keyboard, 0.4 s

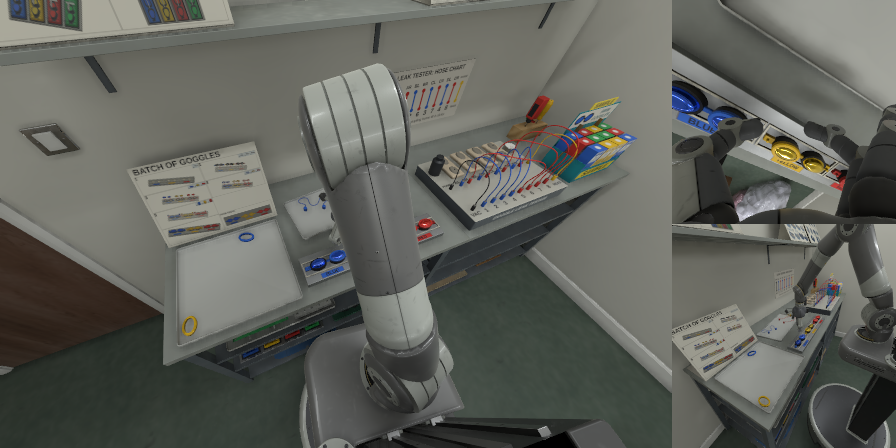R 39 698 521, 3 100 5, 57 -6 82, 51, tips 0 -38 160, 30 125 157, 0 36 162, -30 125 157. Base. Camera 1592, 0 78 62, 100 0 0

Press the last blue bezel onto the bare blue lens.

> a42 s2 q16
